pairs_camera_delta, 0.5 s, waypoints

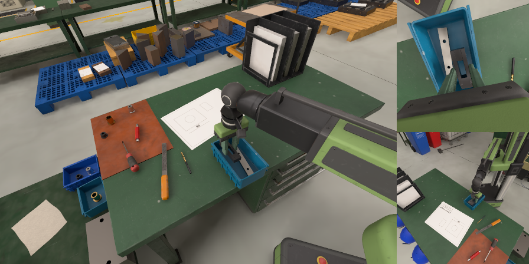R 122 66 740, 8 68 73, -89 37 -25, 32. Camera 678, -8 -68 -73

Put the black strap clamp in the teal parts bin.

position x=+4 y=+39 z=+42 grip=-32
